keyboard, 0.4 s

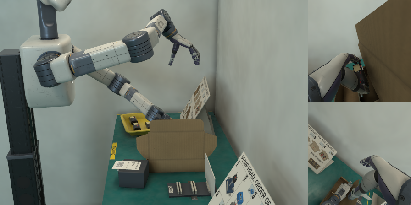R 126 374 1722, 0 100 0, 99 0 13, 96, tips 15 -12 123, 21 106 124, 4 106 125, -13 107 122, -28 104 102. L 149 739 1601, 31 85 -42, -94 34 0, 86, tips 15 4 125, 23 -96 126, 6 -97 125, -10 -43 56, -22 -42 51. Base. Camera 846, -1 31 95, 100 2 0

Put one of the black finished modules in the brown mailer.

L> a1 f21 i1 x15
